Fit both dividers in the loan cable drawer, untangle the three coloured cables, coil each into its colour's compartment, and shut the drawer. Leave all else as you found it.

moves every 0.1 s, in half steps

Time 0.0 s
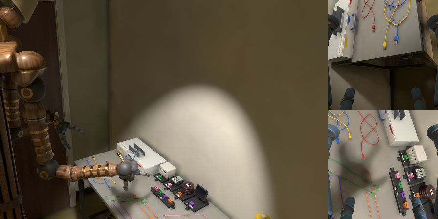C523 R464757615504560580598513485196t500390679i609500679m500609679r391500679e358728568 L342781745576559471462503408195t500610679i610500679m500390679r390500679e267728665

R499498498 L499498498
Ri503500499r497500499
Ri513500494r487500494
Ri523500489r477500489
Ri526500486r474500486
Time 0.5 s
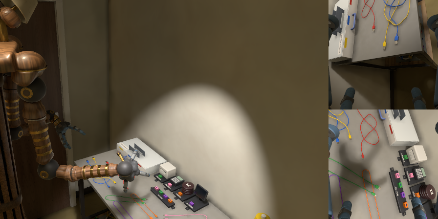C523 R464757615504560580598513485196t500390679i626500672m500609679r374500672e358728568 L342781745575559471462503408195t500610679i610500679m500390679r390500679e267728665

Ri522500486r478500486
Ri515500488r485500488
hold
Ri505500496r495500496
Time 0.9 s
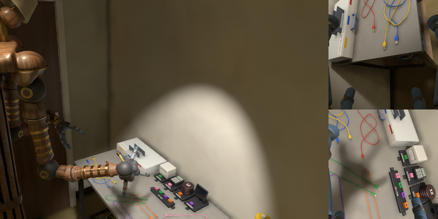C523 R464757615504560580598513485196t500390679i644500659m500609679r356500659e358728568 L342781745575559471462503408195t500610679i610500679m500390679r390500679e267728665

Rt500501500 Lt500499500i499500500m500501500r501500500
R496502501499500498500t500506500m500494500 L502500499504502499500t500494500i494500500m500506500r506500500
R495504504498498497500t500511500m500489500 L506500495509504498500t500488500i488500500m500512500r512500500
R495506504496498495500t500511500m500489500 L512498493510508497500t500489500i488500500m500512500r512500500
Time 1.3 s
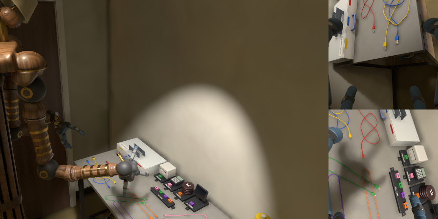C523 R464758616505561579598511486182t500399679i646500657m500601679r354500657e358728568 L343782744575559471460507409181t500601679i601500679m500399679r399500679e266728664

R495506504496498495500t500509500m500489500 L517498492513510497500t500491500i489500500m500511500r511500500
R495506507496498495500t500506500m500489500 L523498490517512496500t500494500i489500500m500511500r511500500
R497506505496498495500t500505500m500489500 L526498487522514495500t500495500i489500500m500511500r511500500
R495508507495498494500t500505500m500489500 L528498488523516494500t500495500i489500500m500511500r511500500
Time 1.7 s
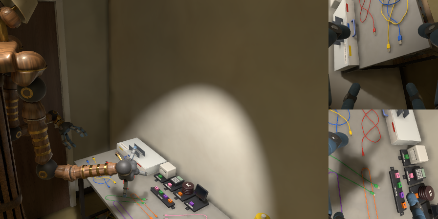C523 R463760617506563577599507487161t500408679i646500658m500588679r354500658e356728568 L348781743574561472451521415159t500592679i587500679m500413679r413500679e265727663

R493510508494496492500t500507500m500489500 L532498485526518494500t500493500i489500500m500511500r511500500
R490512510493496491500t500508500m500489500 L535498483528520493500t500492500i489500500m500511500r511500500
R490514510491496489500t500508500m500489500 L535498483528520493500t500491500i488500500m500512500r512500500
R492516512491496489500t500508500m500489500 L536498484529520495500t500491500i488500500m500512500r512500500
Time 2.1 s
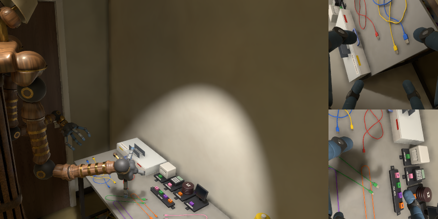C523 R462763620508567574600498490138t500417679i646500658m500575679r354500658e353728568 L356782739572564474440540431136t500582679i574500679m500426679r426500679e264727662

R492514512493496491500t500508500m500489500 L536498484529520495500t500491500i488500500m500512500r512500500
R492516512491496489500t500508500m500488500 L536498484529522495500t500491500i488500500m500512500r512500500
R490516513490494490500t500508500m500488500 L536498484529522495500t500491500i488500500m500512500r512500500
R491518515488494489500t500508500m500488500 L535498483529520495500t500490500i488500500m500512500r512500500
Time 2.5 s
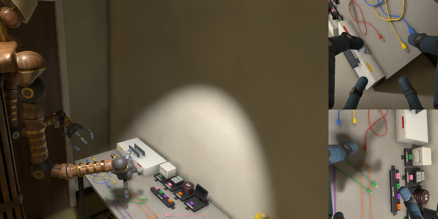C523 R460767623511571569599490495114t500427679i646500658m500561679r354500658e350728569 L365782736571567477432556453110t500571679i560500679m500440679r440500679e263727662

R491518515490494487500t500510500m500487500 L535498483527522496500t500488500i488500500m500512500r512500500
R488518514490494487500t500511500m500487500 L534498485527522496500t500488500i487500500m500513500r513500500
R488520514487494487500t500512499m500487495 L536498484526522494500t500488500i487500500m500513500r513500500
R490520516487494487500t500512500m500487490 L535498483527522496500t500487500i487500500m500513500r513500500
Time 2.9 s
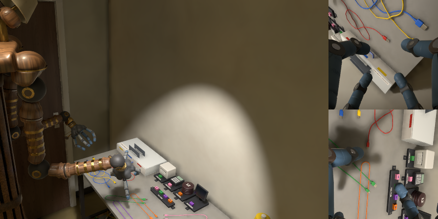C523 R459772626515576563598480501085t500441679i646500658m500545677r354500658e346728568 L373782733569570480428565478081t500556679i545500679m500455679r455500679e263727663

R490520516488494489500t500512500m500489488 L535498483527522496500t500487500i487500500m500513500r513500500
R490520516488494489500t500512499m500488488 L536498484527522496500t500487500i487500500m500513500r513500500
R490520516488492489500t500513493m500489493 L536498484527524496500t500487500i492500500m500508500r508500500
R490518516487492490500t500512489m500489496 L536498484526524497500t500487499i494500499m500506499r506500499
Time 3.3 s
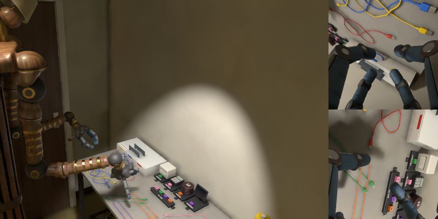C523 R457777630518580557596472509054t500457675i646500658m500531664r354500658e343728568 L382782730567572482428569507051t500539679i532500679m500468679r468500679e265727664

R491518515487492490500t500510488m500493499 L535498483526524497500t500487499i496500499m500504499r504500499
R491520515487492487500t500511490m500494499 L535498483526524497500t500495498i489500496m500511496r511500496
R488520514488494489500t500510495m500496500 L536498484527522499500t500485492i472500486m500528486r528500486
R488520514487494490500t500508498 L536498484527524499500t500498501i500500501m500500501r500500501
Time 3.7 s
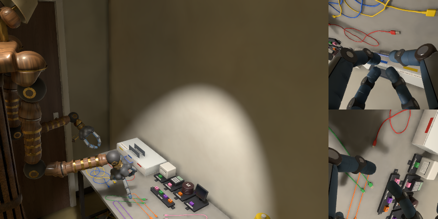C523 R455782633522584550592466517033t500471664i646500658m500523663r354500658e340728568 L390782726565575485432565534019t500524674i514500672m500486672r486500672e268728666

R490520516487492490500t500505499 L536498481526524497500t500492497i492500496m500508496r508500496
R490520516487492490500t500504499 L536500481526524497500t500507504i515500507m500485507r485500507
R491520515487492490500t500504500 L538502483526526500500t500501500i504500501m500497501r497500501
R490520516487492490500t500502499m500498498 L543504481526524500500t500504504i510500505m500490505r490500505
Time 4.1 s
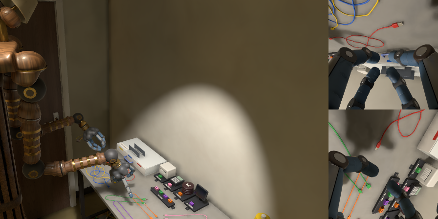C523 R453787636525587543588461527027t500476663i646500658m500523663r354500658e339728568 L399782723563577487442556559030t500527677i523500677m500477677r477500677e272728668

R490520516487492490500t500504498i497500502m500493496r503500502 L548508477523522500500t500501502
R488518514488492492500t500501500i499500500m500499500r501500500 L550514473518522501500m500495502r495500502
R490516513488492492500t500501501i501500499m500502502r499500499 L553516473518522501500
R492516512488494492500i503500497m500504502r497500497 L552520472515518503500i501500500
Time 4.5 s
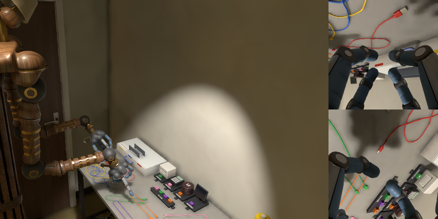C523 R452792640529589536583458537024t500478663i641500662m500521663r359500662e338728567 L411786717560579489453546576036t500528679i527500679m500472679r472500679e279728670

R492516512489494493500i503500497m500502501r497500497 L552524472511514504500
R492514512491494495500i505500496r495500496 L552528472508510504500
R492514512491494495500i503500497r497500497 L550530473505508503500
R493514511491494495500 L548530474504506505500
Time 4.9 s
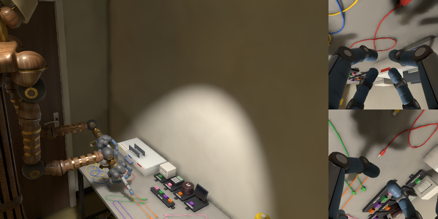C523 R450796642531590530579458544025t500478663i641500662m500522663r359500662e338728567 L423793712556582488458540581036t500528679i528500679m500472679r472500679e290727672

R493512511491494495500i505500496r495500496 L549530471501506504500
R493508508493496495500i503500497r497500497 L546528474501506504500
R495506507495496497500 L540526476501504504500
R494506505495496497500i505500496r495500496 L535522480501504502500
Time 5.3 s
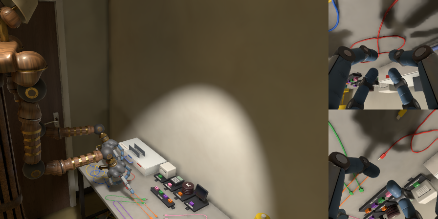C523 R449798644533590527576458549025t500478663i640500663m500522663r360500663e339728568 L433800706553584486460539583036t500528679i528500679m500472679r472500679e301725674

R495506504i503500497r497500497 L530518483501504502500
R495506504496498498500 L523514487
R497504505495498497500i505500496r495500496 L517512489501502502500
R495502504i505500496r495500496 L511506491
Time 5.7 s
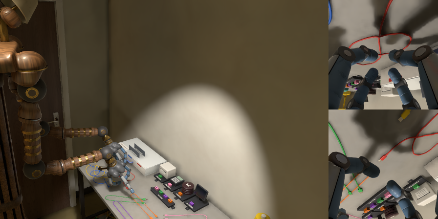C523 R449799645535591524575458551025t500478663i641500662m500522663r359500662e339728568 L439804704551585486462538585036t500528679i528500679m500472679r472500679e307724675

hold
R497498500500498500500i504500496r496500496
hold
R497498500500500500500
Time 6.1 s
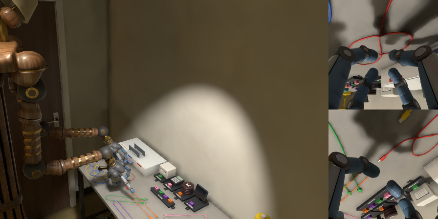C523 R449799645535591524574458552025t500478663i645500658m500522663r355500658e339728568 L439804703551585486462537584036t500528679i528500679m500472679r472500679e308724675

hold
hold
L497498500
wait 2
R500500500 L497498500
R504506502497500505500
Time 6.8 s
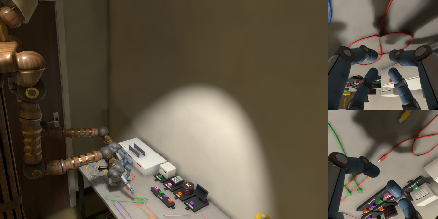C523 R449800645534591524575458552025t500478663i646500657m500522663r354500657e339728568 L439803703551585486462537584036t500528679i528500679m500472679r472500679e307724675

R508514507492498512500
R514526512485498520500
R521534517482498525500
R524538517480496529500
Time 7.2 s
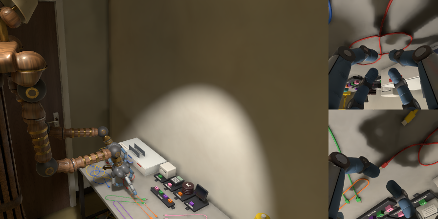C523 R452807648519597513579477557025t500478663i646500657m500522663r354500657e353728574 L439804703551585486462537584036t500528679i528500679m500472679r472500679e307724675

R522540515480496529500
R517538512485498522500
R508536507491498515500
R502530503
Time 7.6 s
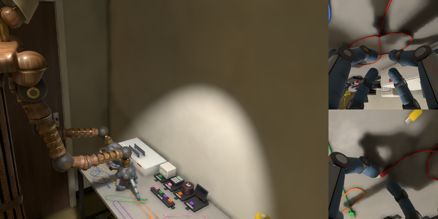C523 R456816650504600503580495560025t500478663i646500657m500522663r354500657e372725583 L439804703551585486462537584036t500528679i528500679m500472679r472500679e307724675

R498522501
R497512500
hold
hold
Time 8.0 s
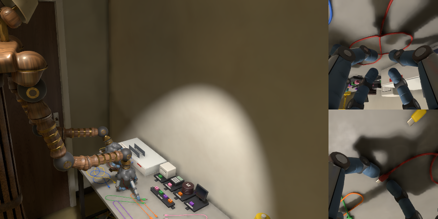C523 R455819650504600503580495560025t500478663i646500657m500522663r354500657e373724583 L439803703551585486462537585036t500528679i528500679m500472679r472500679e307724675

Rt500503500m500497500
Rt500505500m500495500
Rt500505500m500495500
Rt500505500m500495500
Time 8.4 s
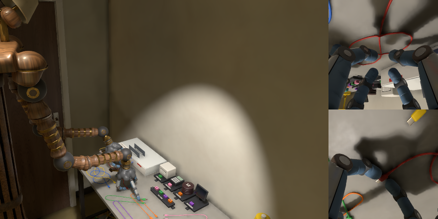C523 R455819650504600504580495560015t500483663i646500657m500518663r354500657e373724583 L439804703551585486462537584036t500528679i528500679m500472679r472500679e307724675

Rt500505500m500495500
Rt500505500m500495500
Rt500505500m500494500
Rt500502500m500497500
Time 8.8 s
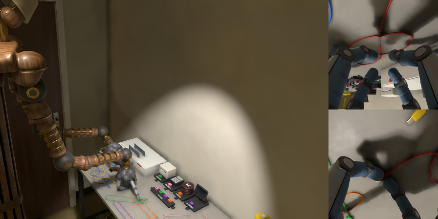C523 R455819650504600504580495560006t500488664i646500657m500513664r354500657e373724583 L439804703551585486462537584036t500528679i528500679m500472679r472500679e307724675

Rt500502498i498500502m500495496r502500502
Rt500503497i495500505m500495495r505500505
Rt500505497i493500506m500493495r507500506
Ri493500506r507500506
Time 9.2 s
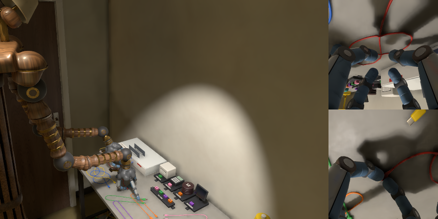C523 R456818650504600504580495560005t500488663i641500662m500512663r359500662e373724583 L439804703551585486462537584036t500528679i528500679m500472679r472500679e307724675

Rt500505497i496500503r504500503
Rt500505496i495500504m500492495r505500504
Rt500506496i495500504m500491494r505500504
Ri494500504r506500504
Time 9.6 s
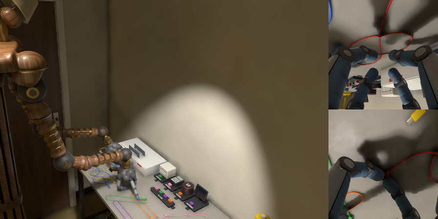C523 R456818650504600504580494560005t500488663i636500666m500512663r364500666e373724583 L439804703551585486462537584036t500528679i528500679m500472679r472500679e307724675

Rt500507495m500490493
hold
R497500500t500508494i492500505m500488492r508500505
R497486500 L498498504507504499500
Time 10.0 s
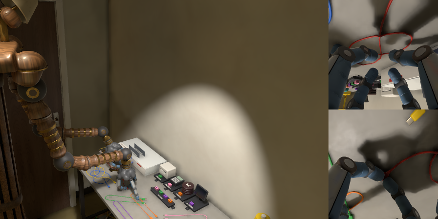C523 R455818650504600504580495560004t500489663i632500668m500513663r367500668e373724583 L439804704551585486462537585036t500528679i528500679m500472679r472500679e307724675

R499466498i492500505m500487491r508500505 L499496511517508499500
R500440500505500496500i492500505m500487490r508500505 L501494520527512499500
R501416502511500494500t500508493i492500504r509500505 L500494526536518497500
R502396503519500492500 L499494531546522499500
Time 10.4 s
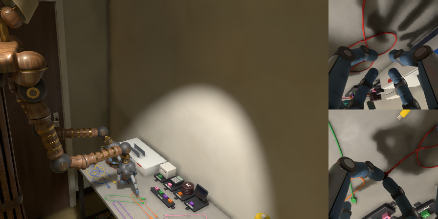C523 R456803651507599510579488560004t500489663i621500675m500512663r378500674e369726581 L439803709551586500473516595036t500528679i528500679m500472679r472500679e306724674

R507384505527500489500 L502494537551524500500
R508380507530500486500i495500502r504500501 L503494539554526503500
R508378507530500483500 L503494539553524506500
R509378505529500485500r503500501 L505494535548522505500
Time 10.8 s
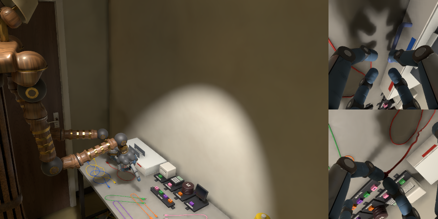C523 R459776653518593531577467555004t500489663i616500677m500512663r383500676e360727576 L440802718550583524493477597036t500528679i528500679m500472679r472500679e306724673

R508378507528498488500 L502496529541518506500
R507376509526498487500 L500496523531512506500
R506376508523500490500 L500496516521508504500
R503376508519500492500 L498496507511504501500
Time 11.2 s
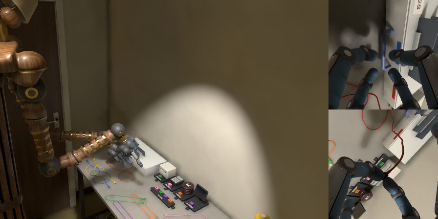C523 R461748655525584548573451548004t500489663i616500677m500512663r384500677e357728574 L440801723549579536503457590036t500528679i528500679m500472679r472500679e306724673

R503376508515500493500
R503376508513500494500
R502376509510500497500
R500376510506498498500
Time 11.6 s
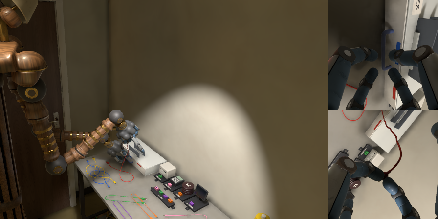C523 R462721657528579555571444543004t500489663i616500677m500512663r384500677e365727577 L440801723549579537503456590036t500528679i528500679m500472679r472500679e306724673

R500374510504498499500
R499374508e594474528
R499378508e599468528
R499406506
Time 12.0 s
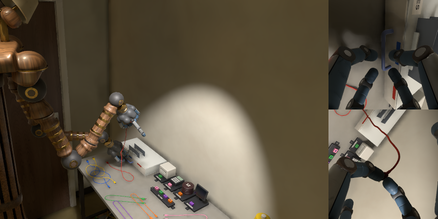C523 R462695658529578556571443543004t500489663i616500677m500512663r384500677e384721583 L440801723549579537503457590036t500528679i528500679m500472679r472500679e306724673

R498438504
R497454502
R497454502e542480505 L497498500
R498454504503500500500e556476481
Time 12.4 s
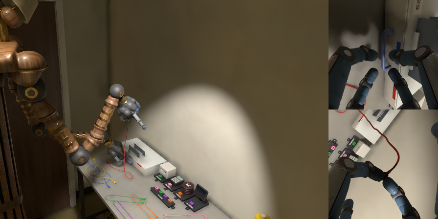C523 R462684659528578556571444543004t500489663i616500677m500512663r384500677e394717586 L440801723549579537503457590036t500528679i528500679m500472679r472500679e306724673

R498454504e568472461
R498446501e584460451
R497434502e595444450
R497428502e595436455
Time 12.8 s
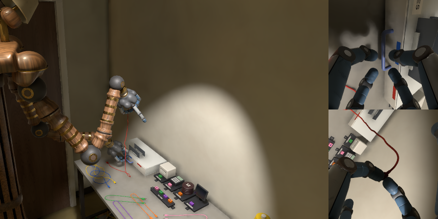C523 R462672660529578556571443542004t500489663i616500677m500512663r384500677e412708577 L440801723549579537503457590036t500528679i528500679m500472679r472500679e306724673

R497422505e595424462
R496410508501498502500e599410467
R496400508e598398475
R498392507501498502500e593390482
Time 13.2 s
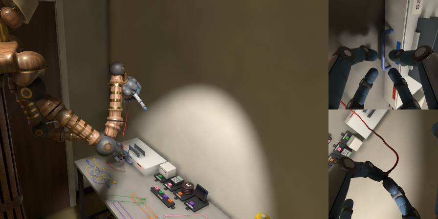C523 R462652661528578556571444542004t500489663i616500677m500512663r384500677e433689570 L440801723549579537503457590036t500528679i528500679m500472679r472500679e306724673

R496386508e585384488
R496380508e575378494
R495376509e566374499
R496374508501498502500e555374502
